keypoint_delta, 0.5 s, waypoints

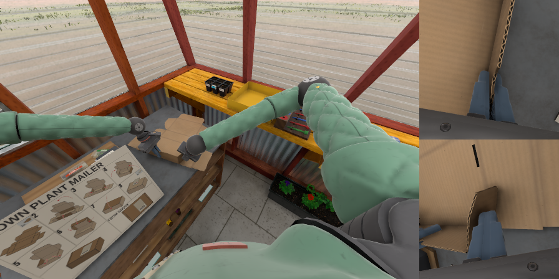R -135 632 452, -38 86 34, 82 49 -31, 0. L -287 652 478, 35 93 -14, -36 -1 -93, 3. Base. Head -13 47. Camera 1488, 0 74 67, 100 0 0

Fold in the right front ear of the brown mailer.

R436501508493495502500500500 L497502501502499502499499493 B500500500
